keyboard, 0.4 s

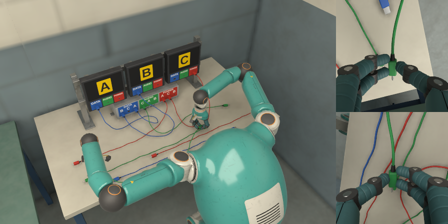R 157 1186 1088, 6 99 9, -80 -1 60, 8, tips 0 -11 144, 12 14 146, -12 13 146. L -365 1169 778, -12 99 0, 7 0 -100, 7, tips 0 13 145, 12 -11 146, -12 -11 146. Base. Camera 2087, -1 70 71, 100 2 0

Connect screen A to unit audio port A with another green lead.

R> x8 L> x7 B 7 6 0.0
